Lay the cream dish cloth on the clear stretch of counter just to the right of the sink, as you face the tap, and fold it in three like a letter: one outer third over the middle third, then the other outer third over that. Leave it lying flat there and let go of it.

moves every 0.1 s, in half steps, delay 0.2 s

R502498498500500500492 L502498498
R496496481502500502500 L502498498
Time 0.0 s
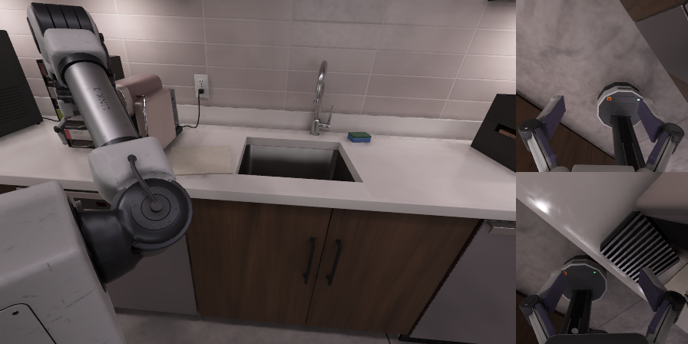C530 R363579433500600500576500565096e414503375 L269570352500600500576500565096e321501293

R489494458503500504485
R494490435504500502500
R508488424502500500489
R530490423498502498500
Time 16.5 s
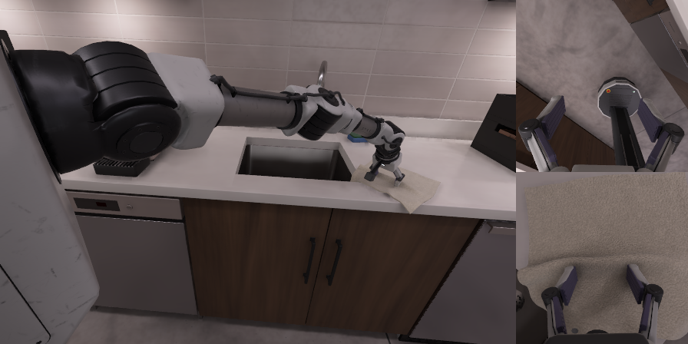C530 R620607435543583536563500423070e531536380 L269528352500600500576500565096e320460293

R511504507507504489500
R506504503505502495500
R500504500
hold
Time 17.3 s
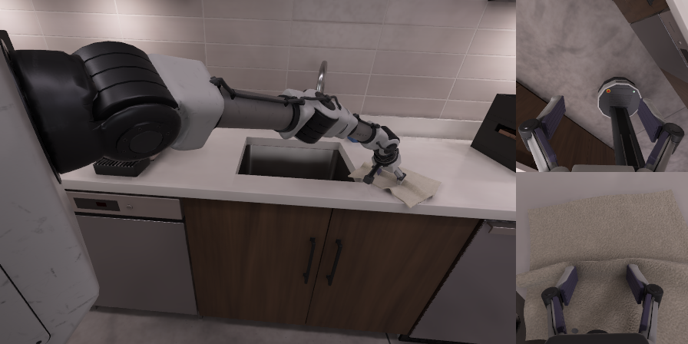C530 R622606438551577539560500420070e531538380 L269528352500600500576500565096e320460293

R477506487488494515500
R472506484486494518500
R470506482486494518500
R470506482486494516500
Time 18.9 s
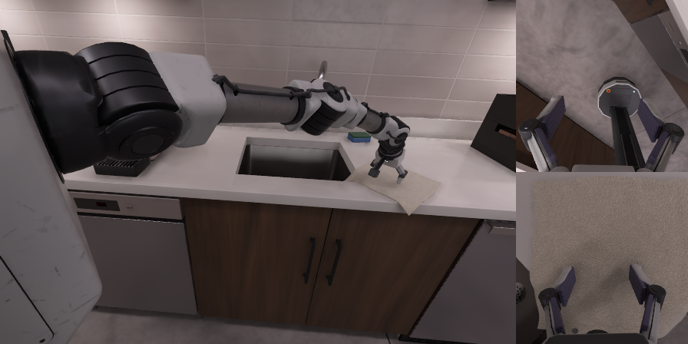C530 R620604434539585536568500426074e533533379 L270528352500600500576500565096e320460293

R504520497507502493500
R498514498
R496504499502500496500
R493504509502500496497
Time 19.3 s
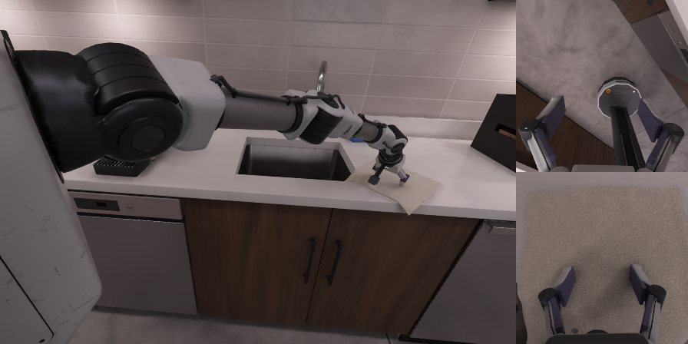C530 R622607435544581539566500425075e532538379 L269528352500600500576500565096e320460293

R491504519504502497496
R493504523507502495509
R495504524507502493500
R506504513509504489500
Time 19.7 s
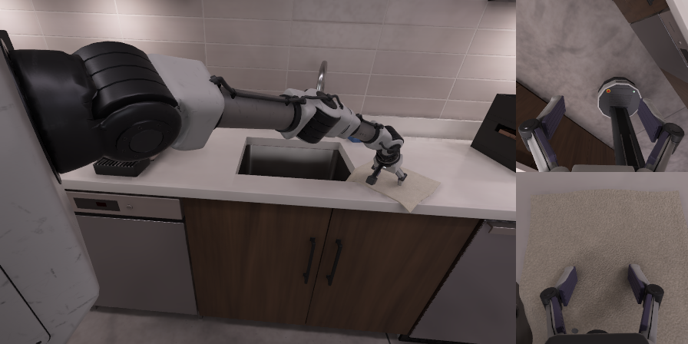C530 R621607438547578541565500424073e531538380 L269528352500600500576500565096e320460293

R516504502509506489500
R523504493509508489500
R524504489509506491500
R519504490507506493500
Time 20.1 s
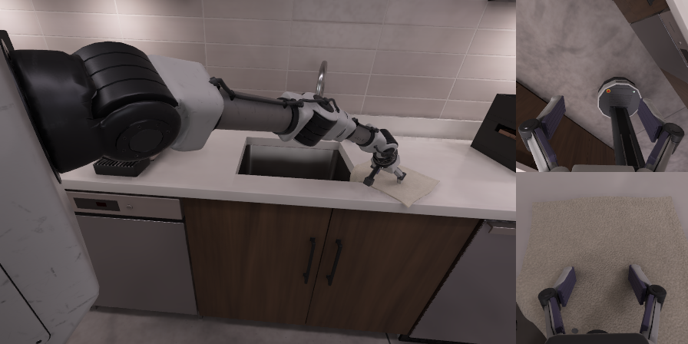C530 R624607439554572543562500422075e530541380 L269529352500600500576500566096e320460293

R515504492505504495500
hold
hold
hold
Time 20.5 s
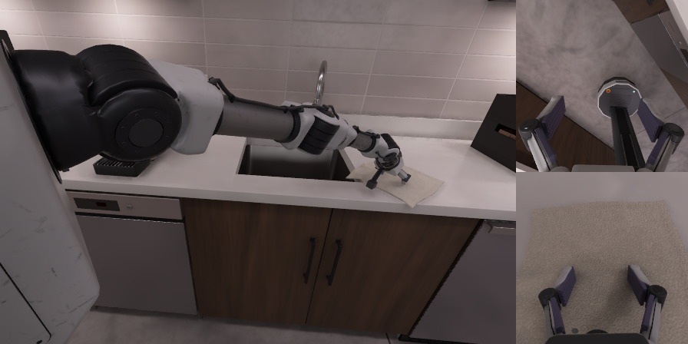C530 R627607438558568544560501420074e532544377 L269528352500600500576500565096e320460293

R499504496
hold
hold
hold
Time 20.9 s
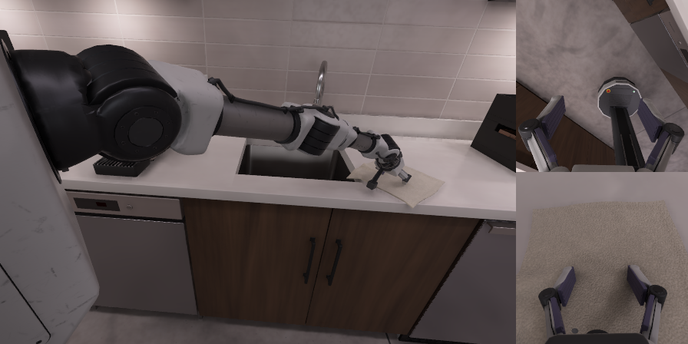C530 R627607438558568545560501420074e531544377 L269528352500600500576500565096e320460293

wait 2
R501504490
R506504485
R506504483498502502500
R504500486496504501504
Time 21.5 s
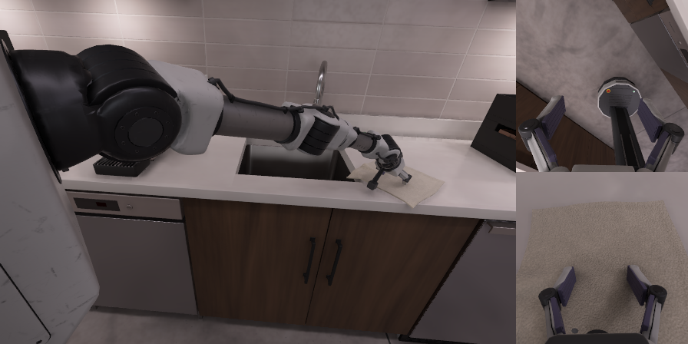C530 R628607437558568545560501420074e532544377 L269528352500600500576500565096e320460293

R499480492490504503500
R490462497483502504490
R470452510480500512490
R451462524482498516477
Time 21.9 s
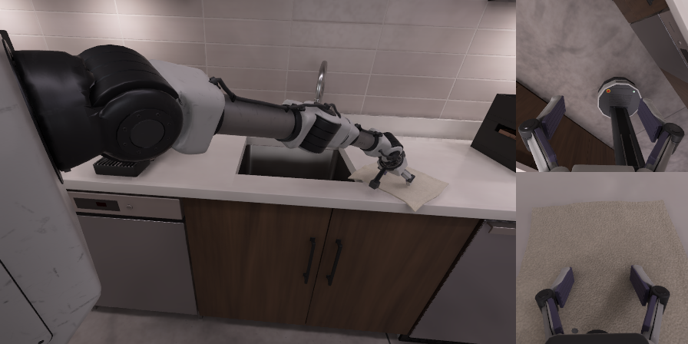C530 R628604436558571539558497419078e531539379 L270528352500600500576500565096e320460293

R445470533484498514500e501458510
R447480536487498508500e497472510
R447486538489498507487e493482511
R444490541488498502500e484488518
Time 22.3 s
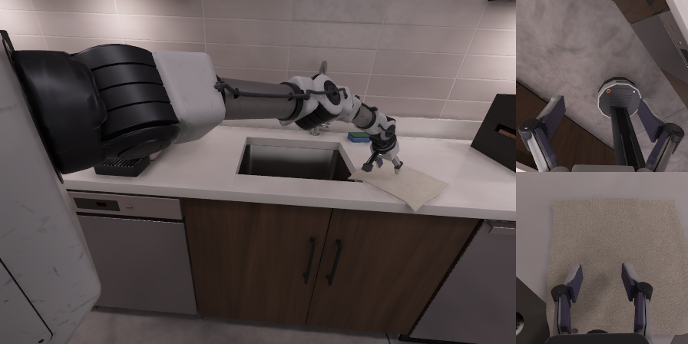C530 R619598443551580531560493420056e531529382 L269528352500600500576500565096e320460293

R440492543488498498487e477492523
R438492544490498497500e472492527
R440494541494498497500e475494525
R458496527
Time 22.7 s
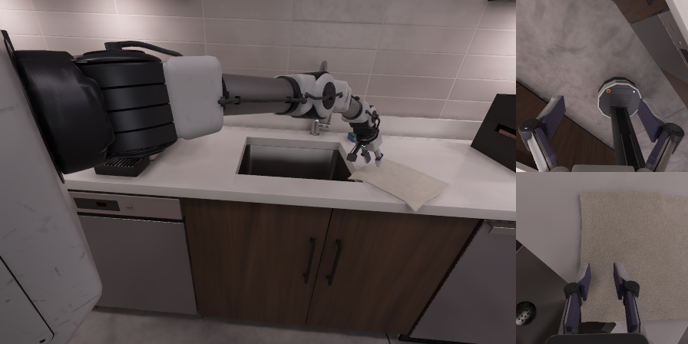C530 R608597453550582526561488421032e528527386 L270528352500600500576500565096e320460293

R479498509
hold
hold
hold
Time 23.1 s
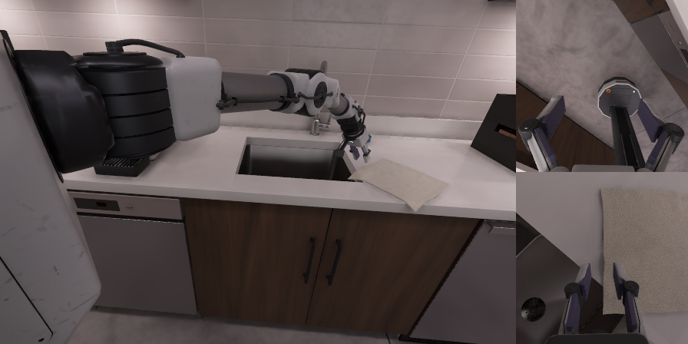C530 R602597457551582525561486422032e525526388 L270528352500600500576500565096e320460293

R497494494
hold
R501504494504500497500
R506516497511500493500
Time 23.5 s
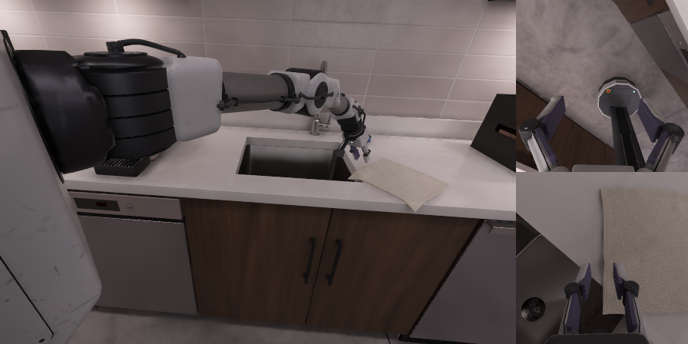C530 R602597457551583525561486422032e525526388 L269528352500600500576500565096e320460293

R510524499515498490500
R512526502517498490500
R510524499513500492500
R504522497
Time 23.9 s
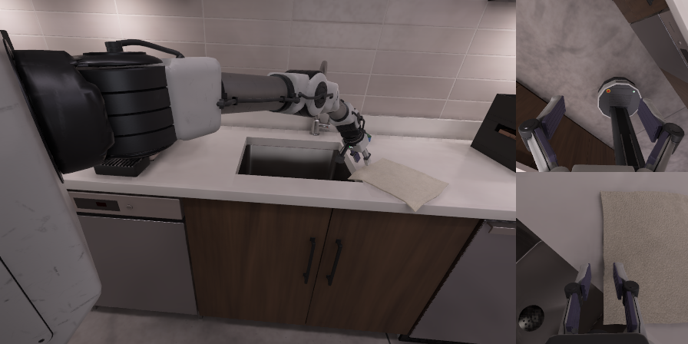C530 R605602458555577533561490421032e525528388 L270528352500600500576500565096e320460293

R499516496
R497508496502500500491
R499502492
R502502488500500502482
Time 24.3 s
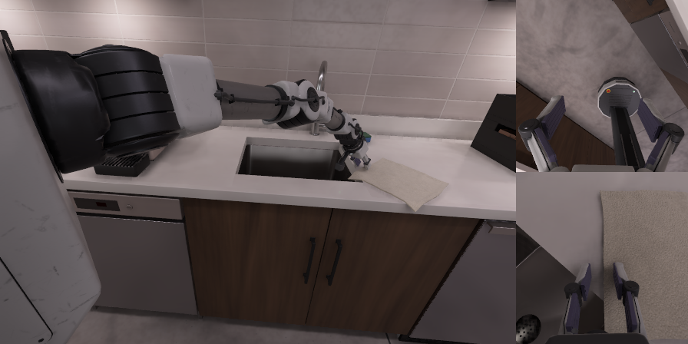C530 R606605458557574535560491421031e522534389 L269529352500600500576500565096e320460293

R504502484
R504500484500500502493
R506500485500500500493
R506502485
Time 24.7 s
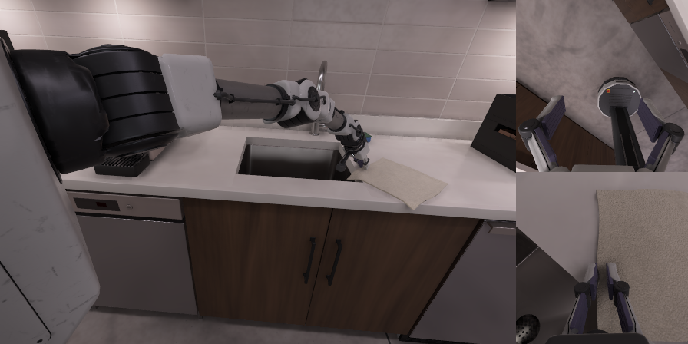C530 R607606457557575535560491421005e523533389 L270528352500600500576500565096e320460293

R506500487
R501500490
hold
hold
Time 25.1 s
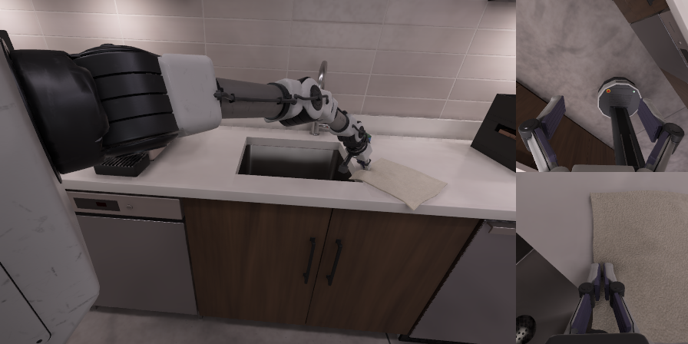C530 R608606455557574535561491421004e524532388 L269529352500600500576500565096e320460293

R506478487490504499500
R519456476481510493500
R538446456476514483500
R551454436475516477500
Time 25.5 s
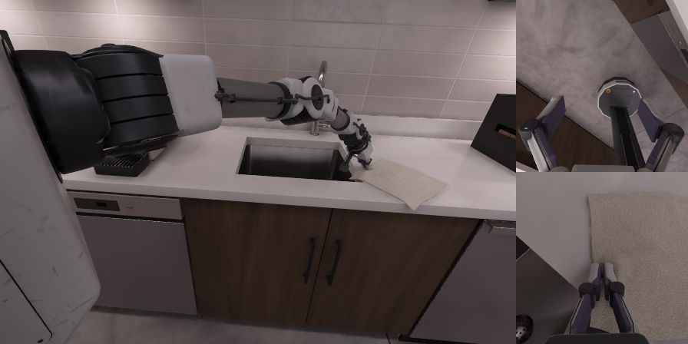C530 R610602454559575529558485420004e525531388 L270528352500600500576500565096e320460293

R554468422477516477500
R553484420480514479500
R544502425486510486500
R535516434493506493500
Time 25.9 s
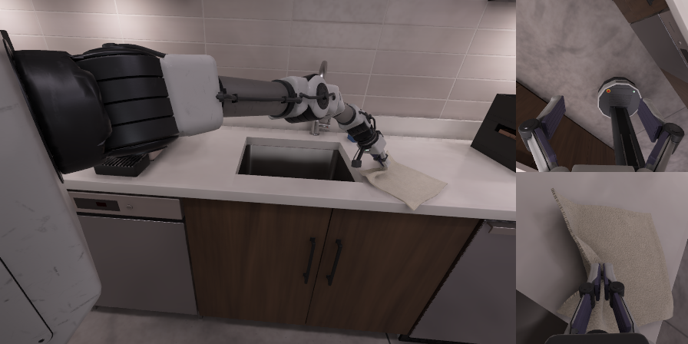C530 R621596440572569510546464419004e527530386 L269528352500600500576500565096e320460293

R520524452498504498500
R510524471504502501500
R500516486
hold
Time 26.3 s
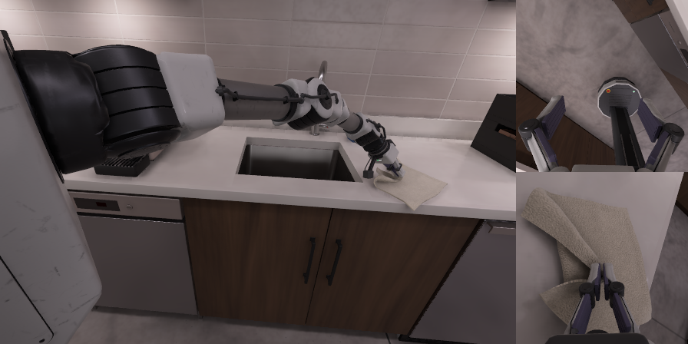C530 R626601431574567507543461418004e527534385 L270528352500600500576500565096e320460293

hold
hold
hold
hold
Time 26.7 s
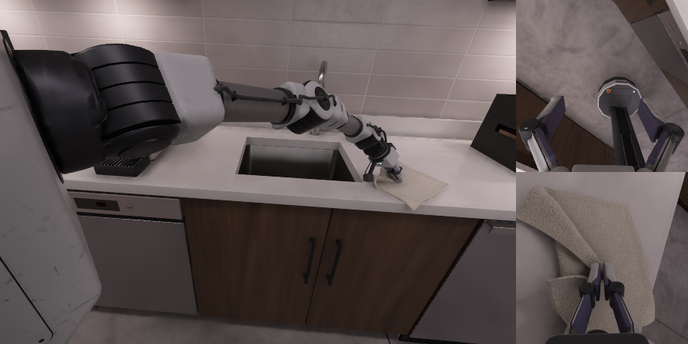C530 R626602431574567507543462418004e527534385 L269528352500600500576500565096e320460293

hold
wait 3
R491488509500498500500
R481478526
R468474542511502505500
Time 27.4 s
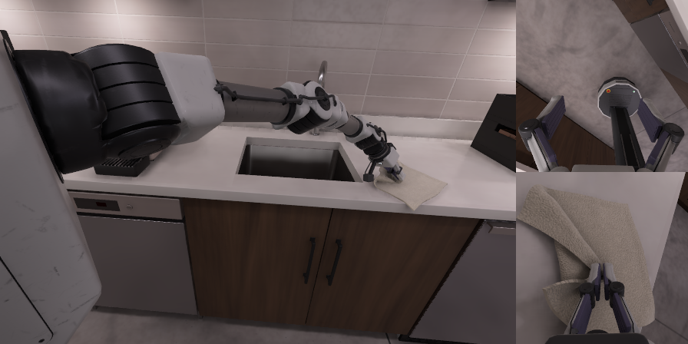C530 R626602431574567507543462418004e527534385 L270528352500600500576500565096e320460293

R459478553523508513500
R452488560528506516500
R445500564526498515500
R443512563521490513500
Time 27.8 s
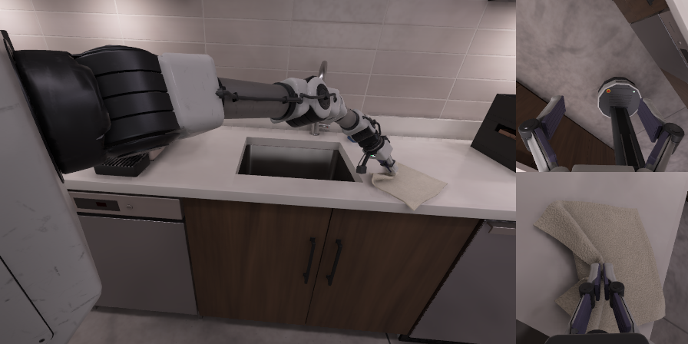C530 R620598441570570512542472414004e526531386 L269528352500600500576500565096e320460293

R445518553515486510500
R455520539511484507500
R469518524507486505500
R483514510506488501500
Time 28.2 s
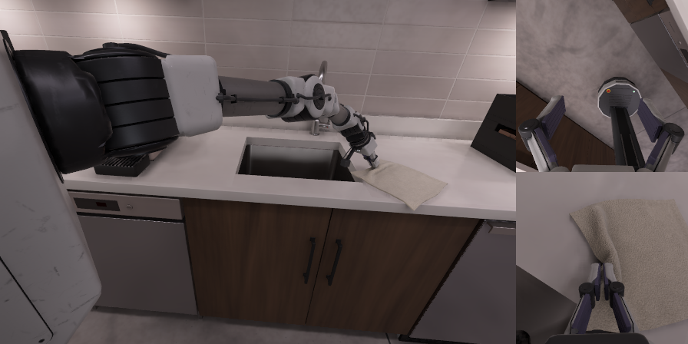C530 R610601454563573525550487414004e524530389 L270528352500600500576500565096e320460293

R492508501504492499500
hold
R497498494500498500500
hold
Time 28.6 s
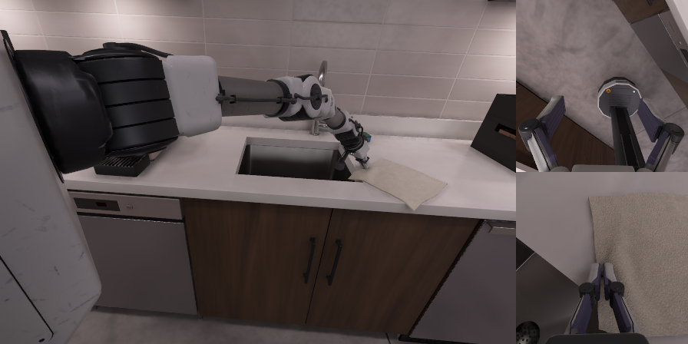C530 R607604457560573532556490417004e523530389 L270528352500600500576500565096e320460293

hold
hold
hold
R505488489507504511500
R514478484515508524500
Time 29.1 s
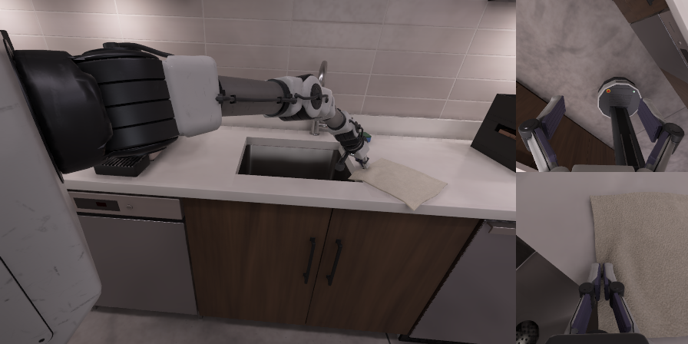C530 R607605457560573533556490418004e523530389 L270528352500600500576500565096e320460293

R523474477519504527500
R527474475521500523500e525502475
R530476470520498519500e519510478
R537476466521500513500e514512482
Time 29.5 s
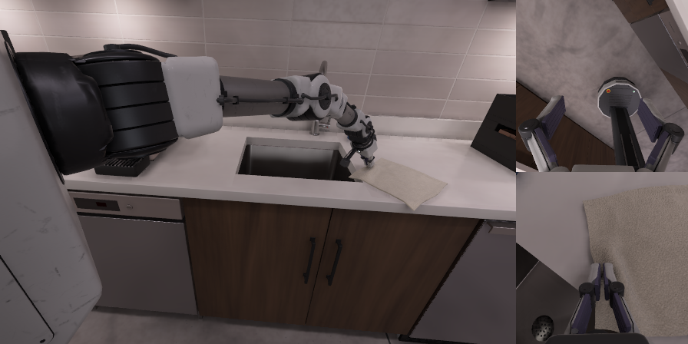C530 R611601453549578539553508416004e529529384 L270528352500600500576500565096e320461293

R541480461521502509500e515512480
R544482453520504505500e516514482
R550486440514504500500
R551494430
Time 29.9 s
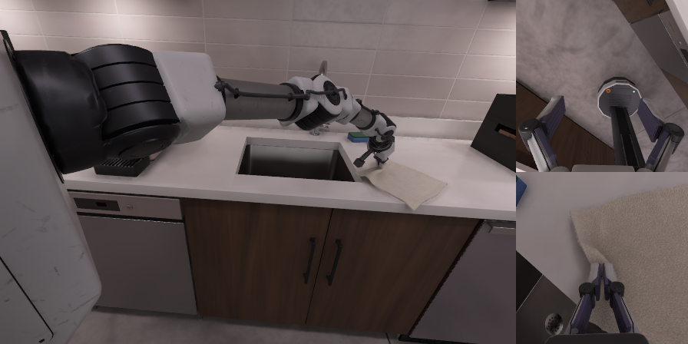C530 R620597446545575548552522418004e532531380 L270528352500600500576500565096e320460293

R540506426502500500500
R525514431496494501500
R503518448492490503500
R490518464489488505500
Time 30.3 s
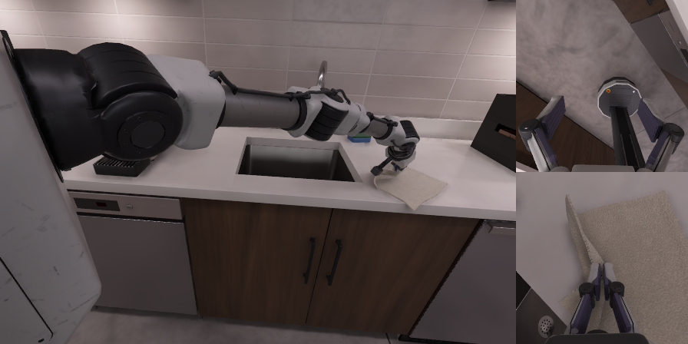C530 R628599433544575550553524418004e534536376 L270528352500600500576500565096e320460293

R488512482494492503500
hold
hold
hold
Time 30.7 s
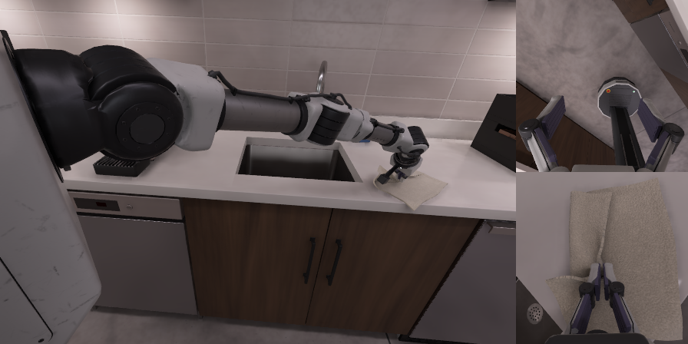C530 R627602429540578549557521421004e535537376 L270528352500600500576500565096e320460293

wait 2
R501498492500500500510
R504496488500500500520
R506492487
R506484487500498500511
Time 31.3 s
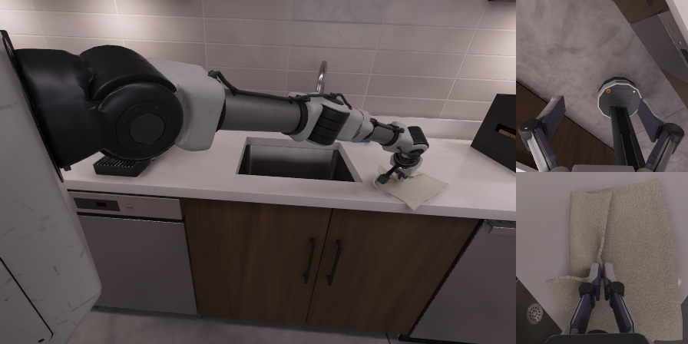C530 R628602428540578549557520420012e535538375 L270528352500600500576500565096e320460293

R508470483496490498500
R513456475493484493500
R521466460489488491500
R529486447487496488500
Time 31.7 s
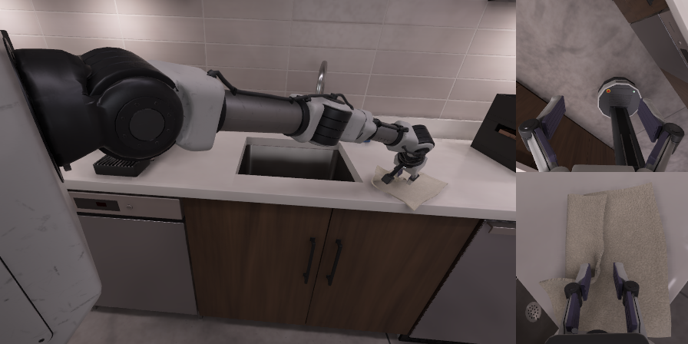C530 R630598426539578549561518423032e536536374 L270528352500600500576500565096e320460293

R534500440489504489500
R534506436493508491500
R533510434497512492500
R530512437501514492500
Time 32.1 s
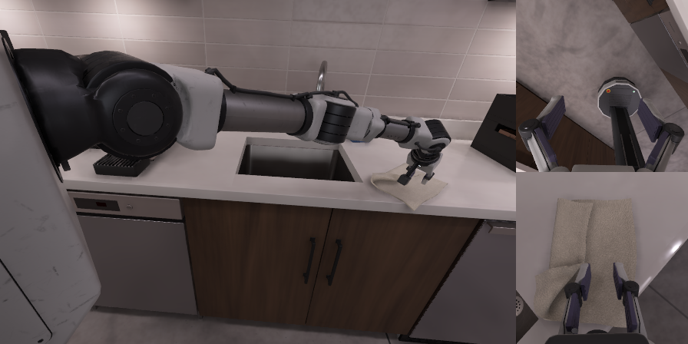C530 R636595416544579544563508423032e538538372 L270528352500600500576500565096e320460293

R519508458503510494500
hold
hold
hold
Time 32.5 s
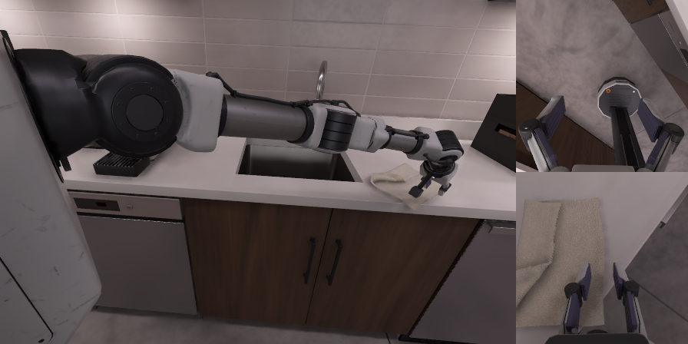C530 R641597406550577541558506419032e538541370 L270528352500600500576500565096e320460293

hold
hold
hold
R496496498
hold
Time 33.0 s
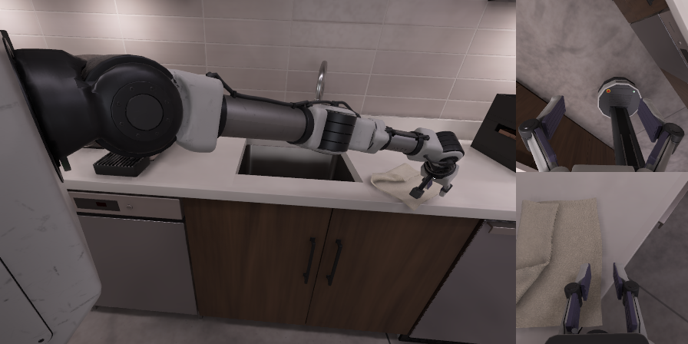C530 R641597406550577540558505418032e538541370 L270528352500600500576500565096e320460293

R496498498
hold
R499498496
hold
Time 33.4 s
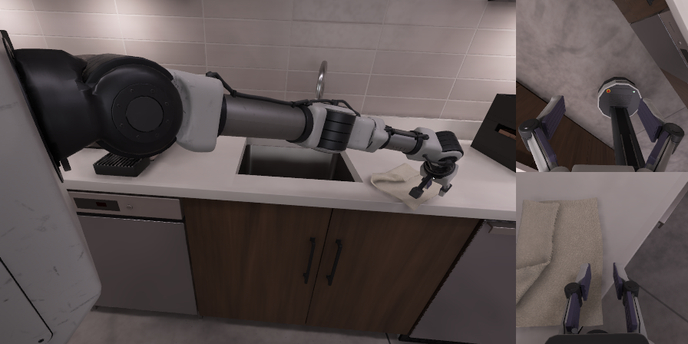C530 R641597406550577540558505419032e538540371 L270528352500600500576500565096e320460293

R490494513494498499500
R477492539484494500500
R466486564478490501500
R456486575478488501500
R452488576484488502500
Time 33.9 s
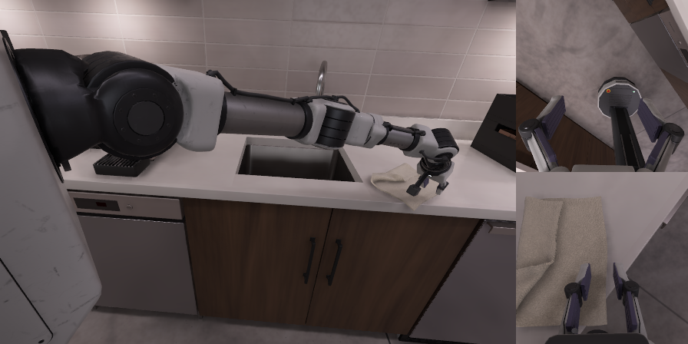C530 R638597411549579536560500420032e537536374 L270528352500600500576500565096e320460293

R451488570492490503500e491466521
R452492562496492503500e490464519
R457492551e496468512
R460496541496498501500e499478504
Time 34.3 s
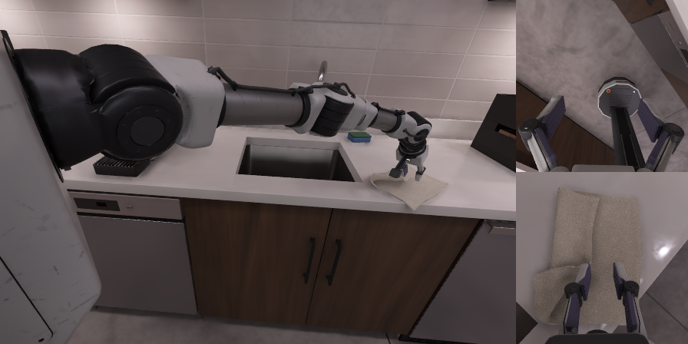C530 R629595427546583532565493425032e535529377 L270529352500600500576500565096e320460293

R463498536496498501500e500486502
R463500534496500501500e500494502
R466500530494500501500e498496504
R466502526494502499500e493502507
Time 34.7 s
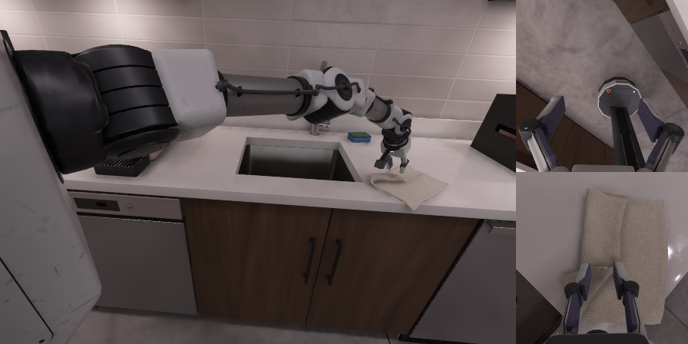C530 R622595436544584530567492426032e535525378 L270528352500600500576500565096e320460293

R465502524494504499500e491502511
R458502529496506499500e486500516
R452504532496506501500
R461504521
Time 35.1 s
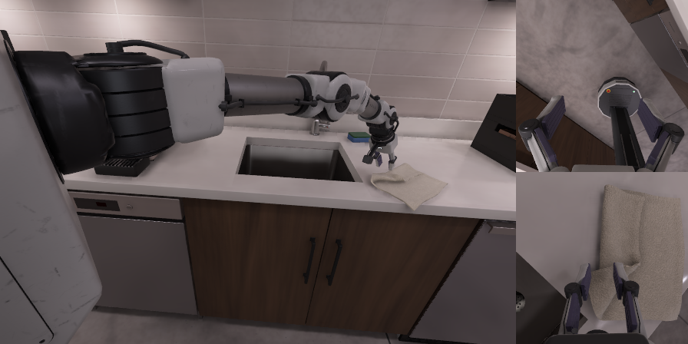C530 R615596443545586526565489424032e534526379 L270528352500600500576500565096e320460293

R479502505498502500500
hold
hold
hold
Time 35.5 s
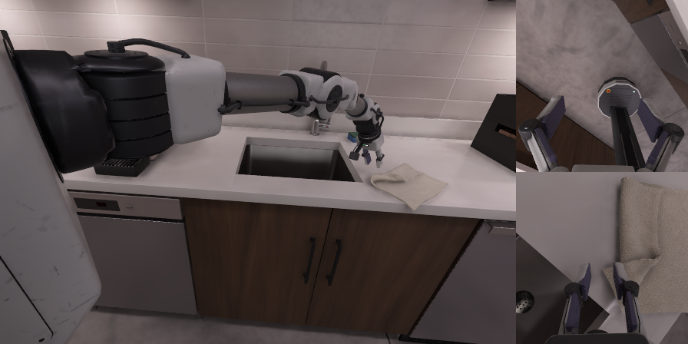C530 R610597447545586523563488423032e531525382 L269529352500600500576500565096e320460293

hold
R501502494494508483500e488500513
R505504495490518466500
R504508499500524472500
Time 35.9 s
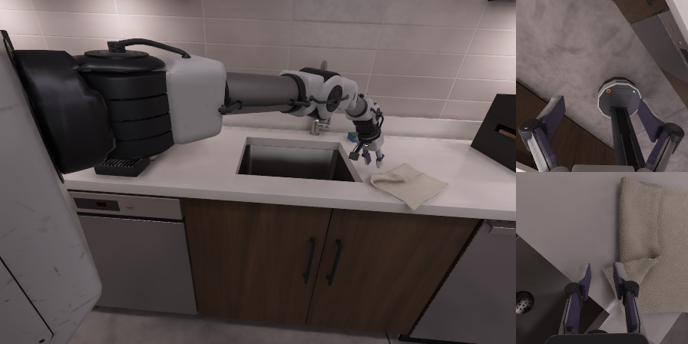C530 R610597447546586523562487423032e531525383 L270528352500600500576500565096e320460293

R503510494513526490500
R501512490520522503500
R499512492519516507500
R499514494513506506500
